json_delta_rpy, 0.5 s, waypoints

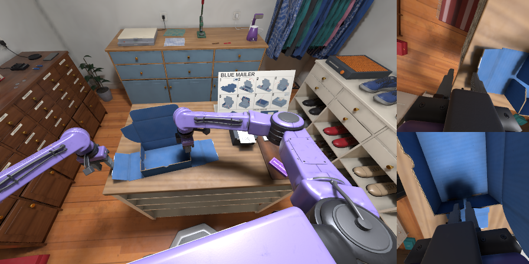R 496 -71 930, 0 0 -100, 100 -5 0, 15. L 516 311 914, 1 1 -100, -4 -100 -1, 42. Base. Head -16 52. Camera 119 -19 1538, 60 -17 -79, -27 -96 0

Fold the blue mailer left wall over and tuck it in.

{"right": {"position": {"x": 1.6, "y": -0.1, "z": -8.8}, "rotation": {"roll": 0.5, "pitch": 0.4, "yaw": -0.1}}, "left": {"position": {"x": 0.1, "y": -36.4, "z": 15.0}, "rotation": {"roll": -0.9, "pitch": 0.3, "yaw": -0.6}, "grip": 0.47}, "base": {"forward": -0.1, "left": 0.0, "turn_left": 0.0}}
